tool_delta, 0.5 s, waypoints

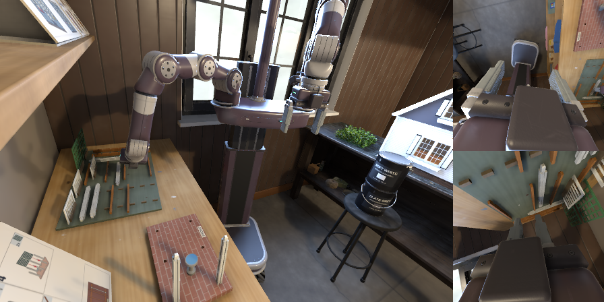R -359 494 755, -41 69 59, -90 -20 -39, 28. L 255 204 596, 0 100 0, -99 0 -14, 94. Base. Camera 1448, 5 46 89, 99 -11 0

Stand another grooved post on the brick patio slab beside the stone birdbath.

R500498499501500500500 L500498500500500500500 B487442500
